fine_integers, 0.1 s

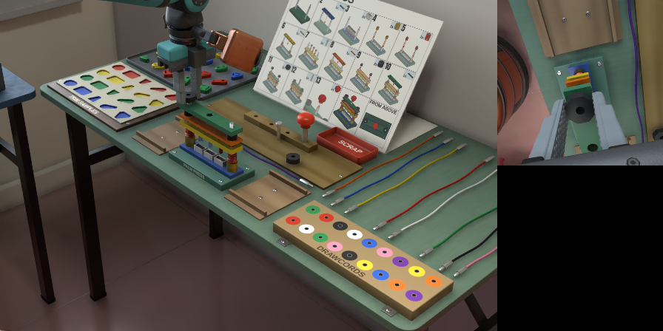R 673 105 136, 0 0 -100, 100 4 0, 28. Base. Camera -114 -1031 811, 55 65 -52, 77 -64 1
67315,10517,13567,21795,22618,3,2760,0,0,0

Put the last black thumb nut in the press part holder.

67348,10480,13541,14173,28040,-11,1467,14,-1,0
